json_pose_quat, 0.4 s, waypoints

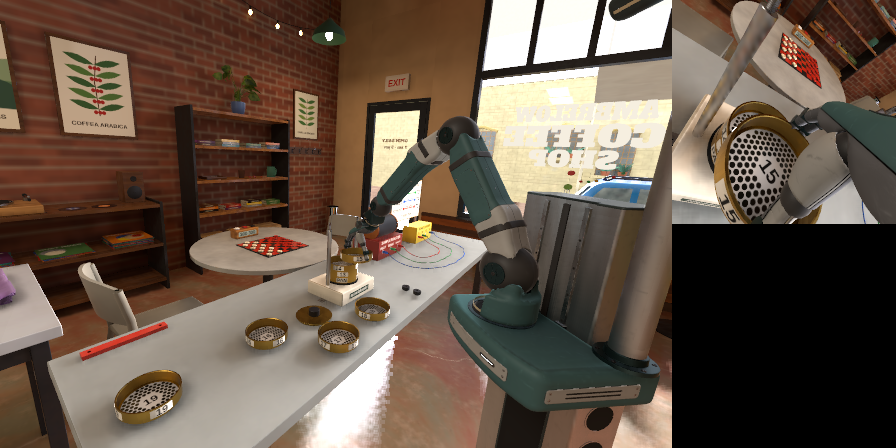R 301 -515 178, 0 1 -100, 40 -92 -1, 96, tips 17 -24 117, 22 112 120, 5 110 124. Base. Camera 527 577 550, -12 -97 -22, -99 12 4
{"arm": {"position": [0.301, -0.515, 0.178], "rotation": [0.006, -0.979, -0.202, 0.000], "gripper": 0.096, "thumb": [0.017, -0.024, 0.117], "index": [0.022, 0.112, 0.120], "middle": [0.005, 0.110, 0.124]}, "base": [0.000, 0.000, 0.000]}

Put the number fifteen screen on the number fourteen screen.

{"arm": {"position": [0.345, -0.560, 0.177], "rotation": [0.001, -0.976, -0.217, -0.001], "thumb": [0.014, -0.011, 0.121], "index": [0.021, 0.087, 0.125], "middle": [0.006, 0.090, 0.126]}}
